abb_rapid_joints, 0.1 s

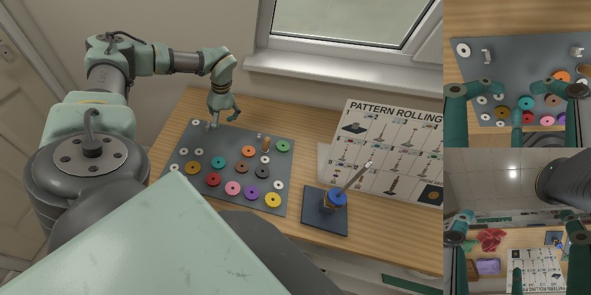R joints -13 128 21 106 -85 102 84, 385 -400 465, 0 0 -100, 0 100 0, 142, tips 0 -82 147, 71 41 147, -71 41 147. L joints 68 70 -86 91 -124 88 -35, 446 476 118, 0 0 -100, 86 -51 -1, 44, tips 0 30 133, 26 -15 133, -26 -15 132. Torso joints 446. Base. Head 48 52. Camera 75 56 694, 40 45 -79, 74 -67 0
T_ROB_R: MoveAbsJ [-12.9,127.8,21.2,105.9,-84.9,101.7,84.0], vmax, fine, tool0;
T_ROB_R: g_MoveTo 142.1;
T_ROB_R: Set_thumb [0.0,-81.8,146.7];
T_ROB_R: Set_index [70.7,40.8,146.7];
T_ROB_R: Set_middle [-70.7,40.8,146.7];
T_ROB_L: MoveAbsJ [68.4,69.5,-85.7,90.9,-124.0,88.5,-34.7], vmax, fine, tool0;
T_ROB_L: g_MoveTo 43.5;
T_ROB_L: Set_thumb [0.0,29.7,132.6];
T_ROB_L: Set_index [25.8,-14.9,132.5];
T_ROB_L: Set_middle [-25.8,-15.0,132.2];
Set_torso [445.8];
Set_base [0.0,0.0,0.0];
Set_head [48.1,52.5];

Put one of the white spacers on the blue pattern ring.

T_ROB_L: MoveAbsJ [65.0,71.5,-85.0,79.5,-118.1,82.8,-46.3], vmax, fine, tool0;
T_ROB_L: g_MoveTo 43.7;
T_ROB_L: Set_index [26.0,-15.1,132.6];
T_ROB_L: Set_middle [-26.0,-15.3,132.3];
Set_base [0.0,-0.1,0.0];
